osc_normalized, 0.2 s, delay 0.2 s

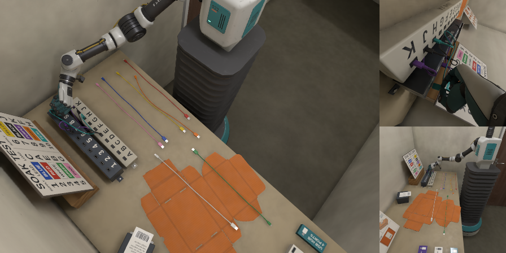R 671 -377 921, 90 -21 -38, 21 98 -4, 0, tips 16 38 107, 19 52 108, 7 45 63, -10 43 56, -22 42 51. Base. Camera 784 334 2041, -37 -17 -91, -62 78 11

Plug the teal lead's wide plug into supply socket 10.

[0.001, -0.002, -0.003, 0.000, 0.000, 0.000, 1.00, 0.000, 0.000, 0.000, 0.000, 0.000, 0.000, 0.000, 0.000, 0.000, 0.000, 0.000, 0.000, 0.000, 0.000, 0.000, 0.000, 0.000, 0.000]
